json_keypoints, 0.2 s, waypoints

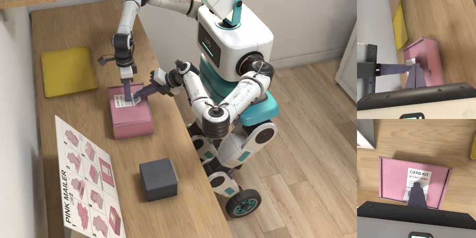R 491 -10 91, 2 10 -99, -15 -98 -11, 0. L 444 -4 100, 65 -45 -61, -64 11 -76, 0. Base. Camera 748 1175 1199, -26 -65 -72, -93 37 1
{"right": {"points": [487.9, -22.7, 209.9, 492.3, -0.4, 91.7, 489.2, -20.0, 89.5]}, "left": {"points": [366.3, 50.7, 173.6, 437.7, -2.5, 92.5, 450.7, -4.7, 107.9]}, "base": [0.0, 0.0, 0.000]}

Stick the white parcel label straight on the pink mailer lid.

{"right": {"points": [489.4, -23.1, 202.7, 492.8, -0.8, 84.4, 489.7, -20.5, 82.3]}, "left": {"points": [368.9, 50.9, 177.0, 436.9, -2.2, 92.0, 457.8, -5.5, 117.1]}}
